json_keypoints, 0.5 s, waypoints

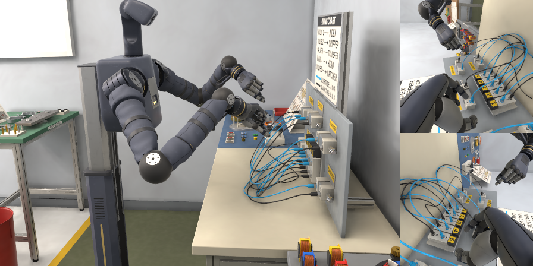R 541 -149 253, 77 1 -64, -1 100 0, 22, tips 15 21 124, 15 72 126, 6 44 74, -10 40 66, -21 39 59. L 537 149 316, 77 -1 -64, 1 100 0, 22, tips 15 -21 124, 15 -72 125, 7 -43 74, -10 -40 64, -22 -39 58. Base. Camera 473 -1475 604, -12 96 -26, 99 11 -3
{"right": {"points": [448.1, -149.8, 329.2, 540.7, -169.6, 252.6, 540.4, -128.1, 252.7], "thumb": [15.4, 21.3, 124.0], "index": [15.2, 72.1, 125.7], "middle": [6.4, 43.6, 74.1], "ring": [-9.8, 40.3, 65.9], "little": [-21.4, 38.8, 58.7]}, "left": {"points": [444.7, 150.5, 392.5, 537.6, 170.2, 316.3, 537.0, 128.6, 316.2], "thumb": [15.1, -21.1, 124.1], "index": [15.1, -72.2, 125.1], "middle": [6.6, -43.1, 73.9], "ring": [-9.8, -40.4, 64.5], "little": [-21.7, -39.4, 58.5]}, "base": [0.0, 0.0, 0.000]}

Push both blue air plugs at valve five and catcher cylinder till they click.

{"right": {"points": [410.5, -167.3, 336.9, 502.6, -187.6, 259.8, 502.4, -146.2, 259.9], "thumb": [15.5, 21.1, 124.0], "index": [15.2, 71.9, 125.7], "middle": [6.4, 43.7, 74.4], "ring": [-9.8, 40.0, 66.2], "little": [-21.2, 38.9, 59.0]}, "left": {"points": [413.8, 171.9, 393.9, 506.2, 192.0, 317.1, 505.8, 150.3, 317.0], "thumb": [15.0, -21.1, 124.1], "index": [14.8, -71.3, 125.1], "middle": [6.6, -43.2, 74.2], "ring": [-9.8, -40.4, 65.7], "little": [-21.6, -39.5, 58.9]}, "base": [-0.2, 0.0, 0.000]}
